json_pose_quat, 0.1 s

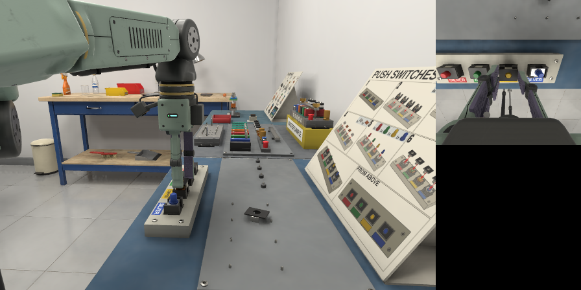R 570 -33 57, 0 0 -100, -27 -96 0, 37. Base. Camera 541 -551 246, 19 95 -25, 98 -20 0
{"arm": {"position": [0.570, -0.033, 0.057], "rotation": [0.002, 0.991, -0.137, 0.000], "gripper": 0.037}, "base": [0.000, 0.000, 0.000]}

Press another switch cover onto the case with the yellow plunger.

{"arm": {"position": [0.570, -0.033, 0.051], "gripper": 0.024}}
